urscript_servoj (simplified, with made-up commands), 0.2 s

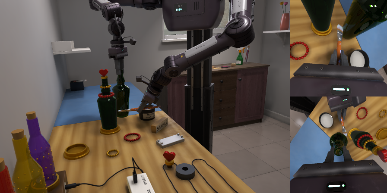R joints 103 73 -123 129 -72 -9 -132, 329 -289 267, -1 0 -100, 100 9 -1, 26. L joints 48 9 -102 76 -27 -14 -112, 343 -182 84, 1 -61 -79, -94 -28 20, 10. Torso joints 928. Base. Camera 1203 327 429, -84 -47 -27, -47 88 -6
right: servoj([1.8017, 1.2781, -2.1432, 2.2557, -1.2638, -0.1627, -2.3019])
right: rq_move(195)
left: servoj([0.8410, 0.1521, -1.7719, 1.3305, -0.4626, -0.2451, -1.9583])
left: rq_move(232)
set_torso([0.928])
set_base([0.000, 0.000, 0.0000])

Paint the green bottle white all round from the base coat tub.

right: servoj([1.8037, 1.2955, -2.1428, 2.2660, -1.2541, -0.1746, -2.3105])
right: rq_move(255)
left: servoj([0.8702, 0.1766, -1.7528, 1.3940, -0.5002, -0.2569, -1.9316])
left: rq_move(255)
set_base([0.000, 0.000, -0.0001])
